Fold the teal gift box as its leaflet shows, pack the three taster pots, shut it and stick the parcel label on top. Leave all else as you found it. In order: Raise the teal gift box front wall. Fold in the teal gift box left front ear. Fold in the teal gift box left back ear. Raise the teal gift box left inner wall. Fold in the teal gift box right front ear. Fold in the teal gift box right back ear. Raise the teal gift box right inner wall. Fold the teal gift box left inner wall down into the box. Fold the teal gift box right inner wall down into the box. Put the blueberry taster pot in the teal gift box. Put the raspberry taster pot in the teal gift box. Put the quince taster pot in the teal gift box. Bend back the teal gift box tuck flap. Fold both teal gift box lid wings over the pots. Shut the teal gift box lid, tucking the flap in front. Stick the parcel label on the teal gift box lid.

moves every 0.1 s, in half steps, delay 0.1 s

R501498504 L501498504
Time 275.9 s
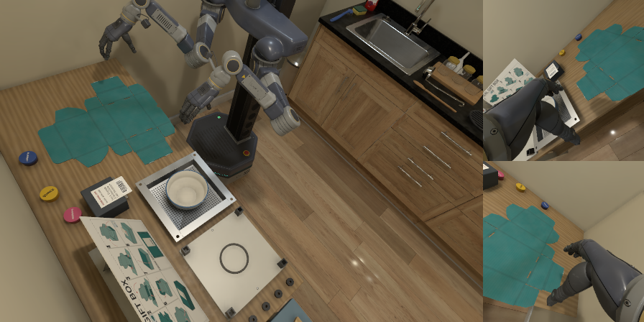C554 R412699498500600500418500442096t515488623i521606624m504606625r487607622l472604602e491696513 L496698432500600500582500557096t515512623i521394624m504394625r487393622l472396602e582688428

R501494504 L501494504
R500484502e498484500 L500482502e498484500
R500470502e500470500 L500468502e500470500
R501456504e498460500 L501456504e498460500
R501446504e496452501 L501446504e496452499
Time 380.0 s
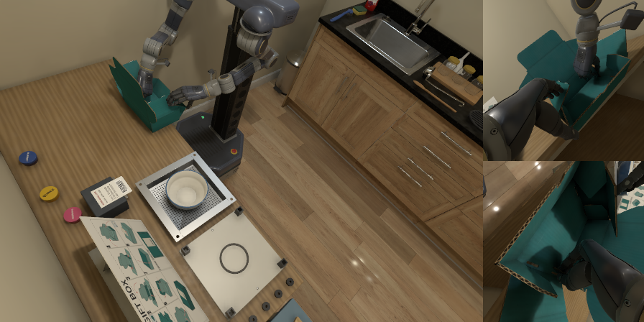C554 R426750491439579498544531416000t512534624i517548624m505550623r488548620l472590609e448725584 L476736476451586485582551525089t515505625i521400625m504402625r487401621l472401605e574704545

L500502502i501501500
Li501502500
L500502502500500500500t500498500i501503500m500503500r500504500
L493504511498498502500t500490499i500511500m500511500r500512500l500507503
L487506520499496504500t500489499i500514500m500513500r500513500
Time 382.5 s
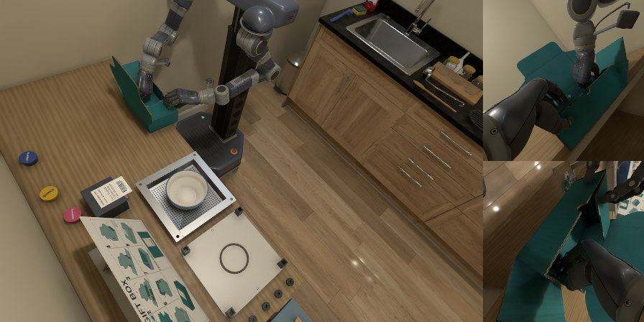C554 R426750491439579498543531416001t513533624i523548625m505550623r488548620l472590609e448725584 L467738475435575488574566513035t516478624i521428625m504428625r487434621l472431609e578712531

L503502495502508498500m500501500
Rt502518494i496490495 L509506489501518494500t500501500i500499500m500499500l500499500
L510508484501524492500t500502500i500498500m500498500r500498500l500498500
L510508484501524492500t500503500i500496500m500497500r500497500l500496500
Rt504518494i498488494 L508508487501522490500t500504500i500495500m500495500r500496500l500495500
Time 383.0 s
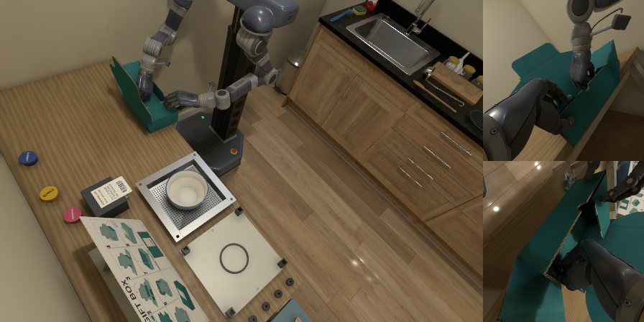C554 R426750491439579498544531416001t512533624i521548625m505550623r488548620l472590609e448725584 L469739473438578499578562501039t516480624i521426625m504425626r487430621l472429609e574717525

L508508487501522490500t499511500i500491500m500490500r500489500l500484500
L508506487499524492500t498512500r500488500
L508506485499524492500r500487500
L502506484499528494500t499502500r500493500
L498506482499534496500t500499500i500499500r500498500
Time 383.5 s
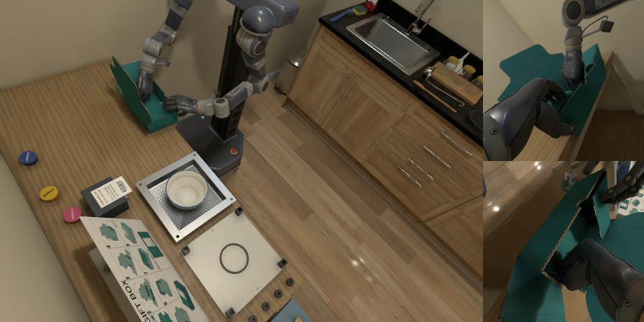C554 R426750491439579498544531416001t513533624i521548624m505550623r488548620l472590609e448725584 L471741469445583512581556482062t515492624i521417625m504414625r487414621l472414609e564725515

L494504483500536498500t500498500r500501500
L492504483500536500500r500502500
L490506483502536502500m500502499
L485508482505536503500t498498500m501503499
Rt505518494 L481508482505536505500
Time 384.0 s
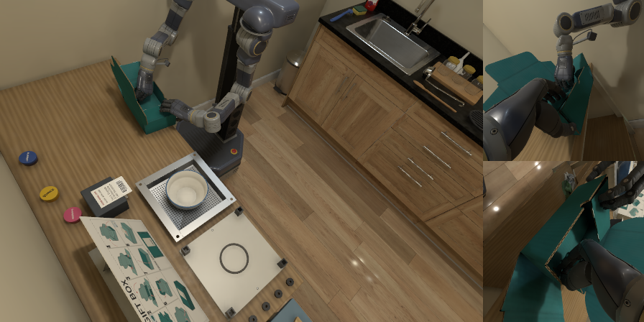C554 R426750491439579498543531416001t513533624i521548625m505550623r488548620l472590609e448725584 L468742465451581531569558457062t516492624i521416625m504414625r487416621l472413609e542730500

L477510483505536507500m501503500
L475510483505534509500t497497500
L475510483507534509500
L483508490505524505500t497496500m500503500
hold
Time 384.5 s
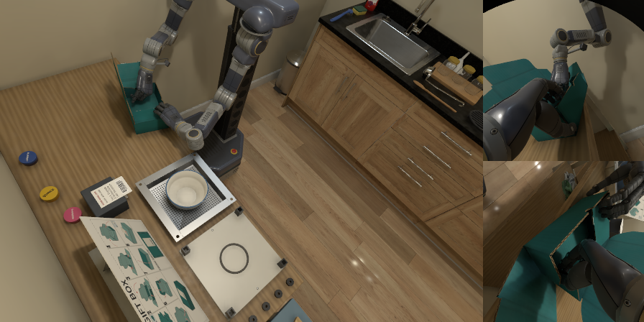C554 R425750491439579498543532416002t516533625i521549625m505550623r488548620l472590609e448725584 L463744460458576550549565442061t516492624i521416625m504416625r487416621l472413609e525727486

L498502502t496496500m499503500
Lt496495500m499503501
Lt496498500i500498500m500500501r500497500l500497500
L499496496496504499500t497500501i500496501m500498501r500496500l501499500e512500484
L505488489494510497500i500497500m500497500l501499500e520498467
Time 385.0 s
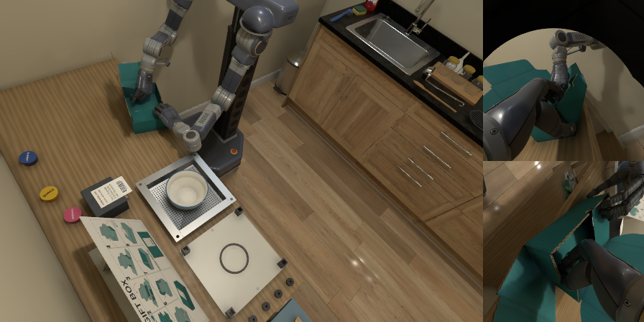C554 R425750491439579498543532416002t516533625i521549625m505550623r488548620l472590609e448725584 L463743460460577549548563440065t514493625i521412626m504414626r487413621l473412609e526727484

Rt500518494 L504490485494514497500t497500500m500497500l500498500e518494453
L498494484494518497500t498500500e511488446
L488498484495520497500t500501500i500501500m501502500r500505500l500504500e500480441
L478502487500522498500t502496500i500503500m500504499r500506500l500505500e488474439
L472506488500518500500l500503499e480472444
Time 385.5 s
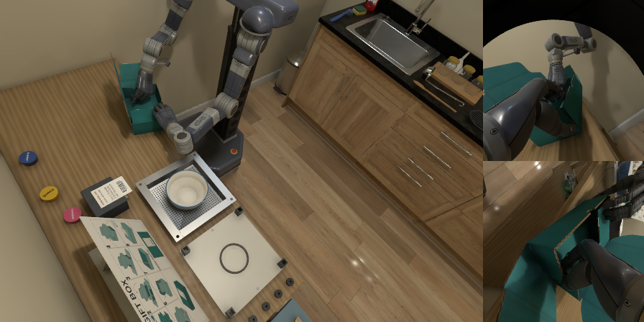C554 R426750491439579498543531416002t515533624i521549625m505550623r488548620l472590609e448725584 L462742456471580553539561431065t513492625i521413625m504412626r487416621l473416611e527723469

L468506488498514500500t502496499i500504500m500503499r500503500l499500498e479472450
L466506491498510500500t501496499i500504500m500504500r500503500l499501498e476472459
L467508492500506500500t499498499r500501500l499502499
L477506495t498498500i500504500m500504500l500503500
Lt498498500i500502500m500502500
